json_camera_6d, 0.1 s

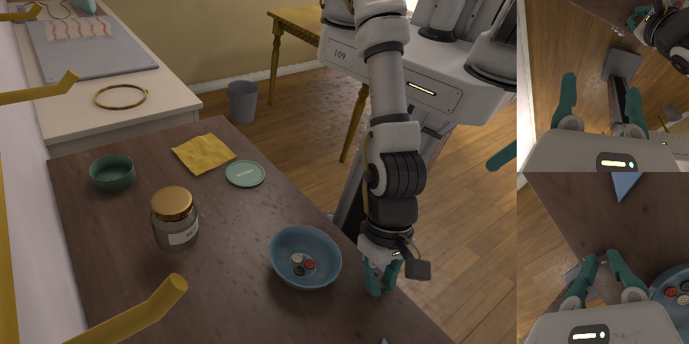R 198 182 509, 4 93 37, -94 16 -30, 11. L 338 10 384, -8 75 66, -66 -53 53, 72. Camera 479, 8 -75 -66
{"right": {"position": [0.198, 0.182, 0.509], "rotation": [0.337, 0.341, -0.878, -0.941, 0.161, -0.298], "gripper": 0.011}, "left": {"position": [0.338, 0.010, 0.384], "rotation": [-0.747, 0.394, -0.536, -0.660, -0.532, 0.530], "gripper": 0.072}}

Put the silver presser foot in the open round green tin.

{"right": {"position": [0.197, 0.174, 0.503], "rotation": [0.336, 0.341, -0.878, -0.941, 0.161, -0.298], "gripper": 0.000}, "left": {"position": [0.338, 0.010, 0.384], "rotation": [-0.747, 0.393, -0.536, -0.660, -0.531, 0.531], "gripper": 0.072}}
